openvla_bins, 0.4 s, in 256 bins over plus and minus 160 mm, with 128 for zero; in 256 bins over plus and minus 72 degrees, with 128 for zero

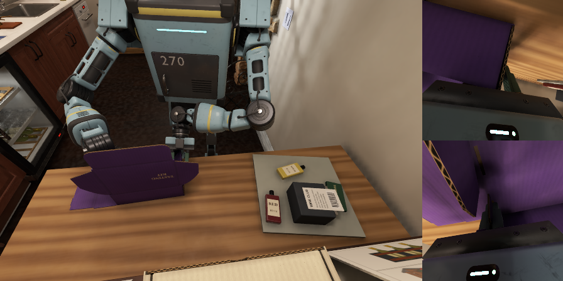R -346 194 703, 2 85 52, 99 -10 12, 2. L -126 110 742, -3 100 -8, 99 4 11, 42. Base. Camera 1495, 2 -67 -74

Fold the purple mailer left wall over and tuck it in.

128 128 128 128 128 128 0 129 141 131 158 125 119 88 128 128 128
